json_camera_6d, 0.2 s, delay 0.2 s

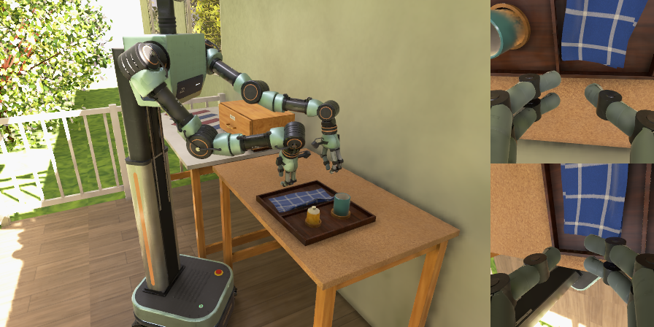R 146 54 1218, -6 61 79, 37 75 -55, 22, tips 0 -20 146, 12 19 147, -12 19 146. L 347 18 1294, 13 93 35, -37 -28 89, 23, tips 0 21 146, 12 -19 147, -12 -19 147. Base. Camera 677, -2 -92 -39
{"right": {"position": [0.146, 0.054, 1.218], "rotation": [0.929, -0.257, 0.266, 0.365, 0.750, -0.552], "gripper": 0.022, "thumb": [0.000, -0.020, 0.146], "index": [0.012, 0.019, 0.147], "middle": [-0.012, 0.019, 0.146]}, "left": {"position": [0.347, 0.018, 1.294], "rotation": [-0.919, 0.247, -0.308, -0.372, -0.277, 0.886], "gripper": 0.023, "thumb": [0.000, 0.021, 0.146], "index": [0.012, -0.019, 0.147], "middle": [-0.012, -0.019, 0.147]}, "base": [0.000, 0.000, 0.000]}

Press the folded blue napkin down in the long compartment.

{"right": {"position": [0.141, 0.038, 1.203], "rotation": [0.904, -0.363, 0.224, 0.425, 0.726, -0.540], "gripper": 0.022, "thumb": [0.000, -0.020, 0.146], "index": [0.012, 0.019, 0.147], "middle": [-0.012, 0.019, 0.146]}, "left": {"position": [0.348, -0.002, 1.287], "rotation": [-0.906, 0.258, -0.337, -0.405, -0.289, 0.868], "gripper": 0.023, "thumb": [0.000, 0.020, 0.145], "index": [0.012, -0.019, 0.147], "middle": [-0.012, -0.019, 0.146]}, "base": [0.000, 0.000, -0.001]}
